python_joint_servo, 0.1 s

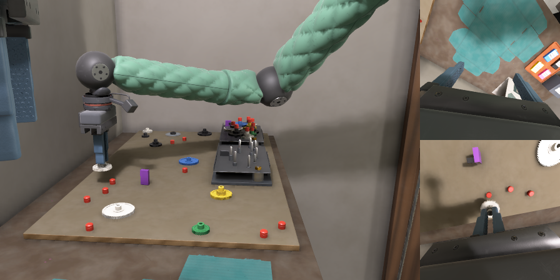R joints 6 48 -3 101 49 -100 35, 647 -592 879, 1 -1 -100, 42 91 0, 12. L joints 79 28 -85 103 80 -92 74, 740 -13 1093, 0 0 -100, 0 100 0, 110. Torso joints 835. Base. Camera 693 297 1153, -33 -91 -26, -94 34 0
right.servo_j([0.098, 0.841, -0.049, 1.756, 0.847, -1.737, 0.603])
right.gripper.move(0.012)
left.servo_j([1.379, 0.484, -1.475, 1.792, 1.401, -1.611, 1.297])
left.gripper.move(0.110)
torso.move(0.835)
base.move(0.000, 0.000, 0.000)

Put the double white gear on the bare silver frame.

right.servo_j([-0.024, 0.869, 0.033, 1.889, 0.884, -1.763, 0.656])
right.gripper.move(0.000)
base.move(0.000, 0.000, 0.001)
